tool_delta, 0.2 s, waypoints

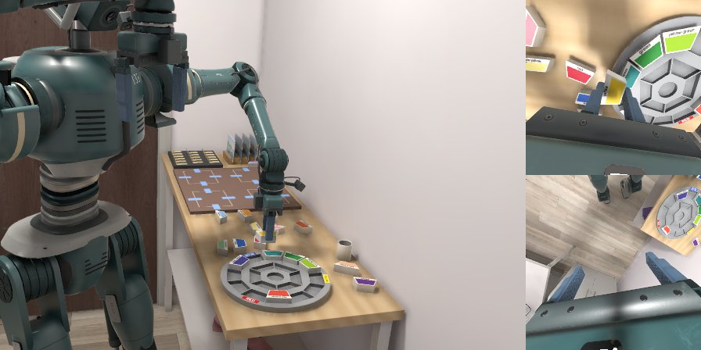R -167 180 847, 0 100 0, 55 0 84, 110. L 55 605 1317, -1 100 -1, 17 0 -99, 33. Base. Camera 683, 2 32 95, 100 -7 0

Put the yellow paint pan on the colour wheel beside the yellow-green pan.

R500500500 L529541500500500556495
